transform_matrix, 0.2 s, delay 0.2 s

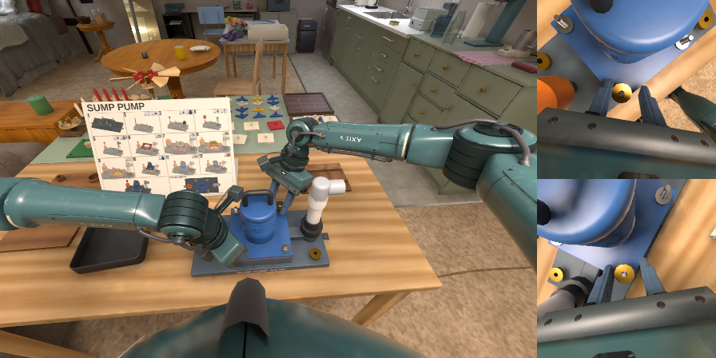R 483 -60 83, -21 27 -94, 78 62 1, 40. L 361 46 82, 21 -27 -94, -78 -63 0, 40. Base. Camera 111 -6 545, 71 -6 -70, -8 -100 0
right matrix: -0.586 0.782 -0.210 0.483 0.733 0.623 0.273 -0.060 0.345 0.006 -0.939 0.083; gripper: 0.040
left matrix: 0.588 -0.781 0.212 0.361 -0.732 -0.625 -0.271 0.046 0.344 0.004 -0.939 0.082; gripper: 0.040
base: 0.000 0.000 0.000

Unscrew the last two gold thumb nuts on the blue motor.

right matrix: -0.586 0.782 -0.209 0.509 0.733 0.623 0.274 -0.077 0.344 0.007 -0.939 0.083
left matrix: 0.587 -0.781 0.212 0.336 -0.732 -0.624 -0.273 0.062 0.345 0.005 -0.938 0.083
